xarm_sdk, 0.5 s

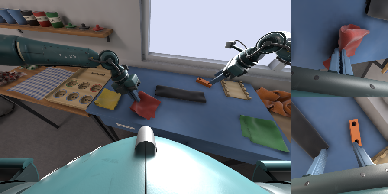R 509 -358 899, 31 24 -92, 75 -66 8, 60. L 404 42 854, -13 -42 -90, -22 -87 44, 3. Base. Head 0 49. Camera 108 0 1211, 66 0 -75, 0 -100 0
right.set_servo_cartesian([508.5, -358.0, 899.3, 175.3, -22.8, 50.4])
right.set_gripper_position(466)
left.set_servo_cartesian([404.0, 42.4, 854.0, 153.7, 1.0, -14.7])
left.set_gripper_position(23)
base.move(0.0, 0.0, 0.0)
head.move(0.1, 48.8)

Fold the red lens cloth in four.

right.set_servo_cartesian([508.8, -357.9, 899.2, 175.3, -22.7, 50.4])
left.set_servo_cartesian([415.2, 84.8, 828.7, 144.6, 0.8, -14.9])
left.set_gripper_position(41)
base.move(-0.1, -0.1, 0.0)
